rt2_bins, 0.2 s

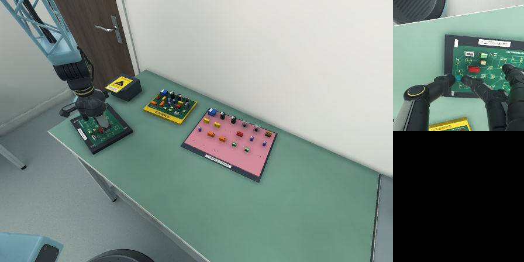R 614 11 79, 2 2 -100, 67 74 3, 10, tips 0 -18 176, 30 95 176, 0 15 178, -30 97 176. Camera 96 -399 674, 66 4 -75, 7 -100 1

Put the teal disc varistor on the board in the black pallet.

0 127 152 123 128 127 123 255 128 128 128 128 128 128 128 128 128 128 128 128
